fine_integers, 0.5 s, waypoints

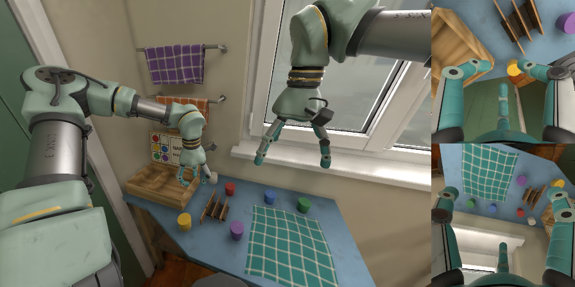R 446 81 367, 0 0 -100, 0 100 0, 142, tips 0 -82 147, 71 41 147, -71 41 147. L 401 353 172, 0 1 -100, 16 -99 -1, 48, tips 0 34 145, 27 -15 145, -27 -15 145. Base. Head 34 28. Camera 101 54 550, 73 49 -47, 56 -83 0
44565,8118,36740,-31,-31391,15,14210,0,-8182,14668,7069,4080,14674,-7070,4080,14674,40119,35269,17200,-31242,-2583,44,4767,0,3403,14524,2657,-1547,14478,-2657,-1546,14478,0,0,0,5930,4855

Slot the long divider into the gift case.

44559,8125,36730,-31,-31397,-4,14210,0,-8180,14669,7068,4079,14675,-7068,4079,14675,41650,33697,13418,-31267,-3098,48,3179,0,2998,14676,2348,-1329,14695,-2347,-1329,14694,12,13,0,5930,4855
